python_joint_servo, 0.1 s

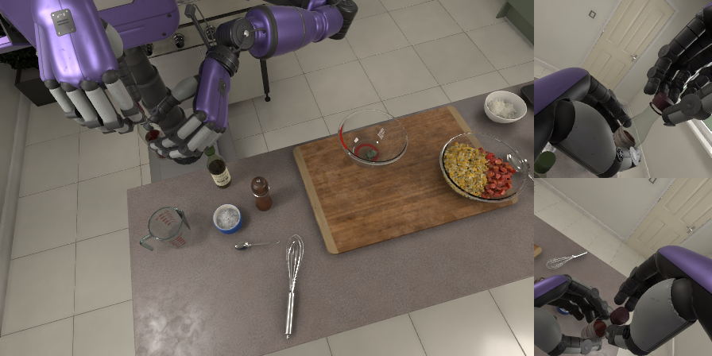R joints 130 4 -89 88 -89 90 -94, 656 136 456, -1 3 -100, 100 -2 -1, 44, tips 26 47 218, 37 117 219, 7 118 219, -22 118 213, -48 121 191. L joints 48 60 -36 138 50 -45 112, 657 140 343, 16 -94 -31, -99 -17 0, 45, tips 27 -45 218, 36 -115 219, 7 -116 219, -22 -111 212, -48 -114 191. Torso joints 483. Camera 1208 353 990, -47 4 -88, 25 96 -9
right.servo_j([2.268, 0.069, -1.556, 1.539, -1.556, 1.572, -1.640])
right.gripper.move(0.044)
right.move_thumb(0.026, 0.047, 0.218)
right.move_index(0.037, 0.117, 0.219)
right.move_middle(0.007, 0.118, 0.219)
right.move_ring(-0.022, 0.118, 0.213)
right.move_little(-0.048, 0.121, 0.191)
left.servo_j([0.833, 1.053, -0.633, 2.411, 0.866, -0.784, 1.957])
left.gripper.move(0.045)
left.move_thumb(0.027, -0.045, 0.218)
left.move_index(0.036, -0.115, 0.219)
left.move_middle(0.007, -0.116, 0.219)
left.move_ring(-0.022, -0.111, 0.212)
left.move_little(-0.048, -0.114, 0.191)
torso.move(0.483)

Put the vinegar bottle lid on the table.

right.servo_j([2.319, -0.068, -1.620, 1.392, -1.496, 1.762, -1.369])
right.gripper.move(0.045)
right.move_little(-0.048, 0.122, 0.191)
left.servo_j([0.833, 1.054, -0.632, 2.412, 0.865, -0.786, 1.959])
left.gripper.move(0.030)
left.move_thumb(0.029, -0.071, 0.212)
left.move_index(0.036, -0.101, 0.216)
left.move_middle(0.007, -0.108, 0.217)
left.move_ring(-0.022, -0.110, 0.212)
